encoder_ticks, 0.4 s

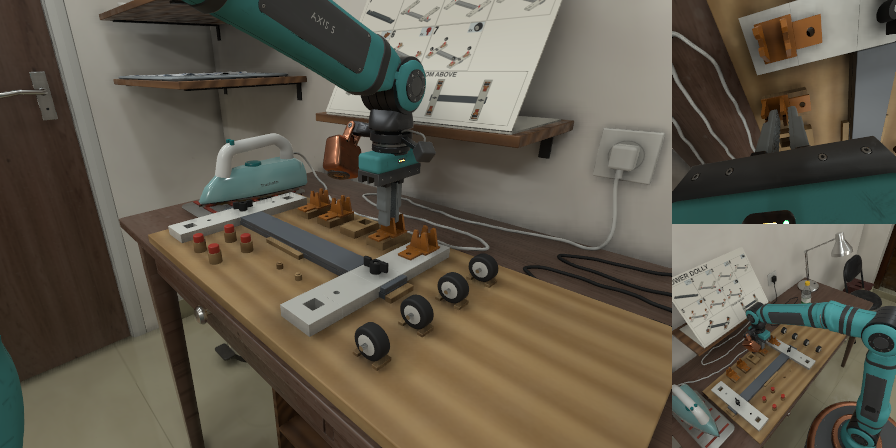R joints -25 5 108 0 66 -87, 629 261 826, 0 0 -100, -93 -37 0, 13. Camera 315 -322 1084, 32 87 -38, 94 -35 -2
1768,2108,3277,2049,2802,1056,13

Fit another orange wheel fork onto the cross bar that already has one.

1768,2110,3281,2049,2797,1056,0
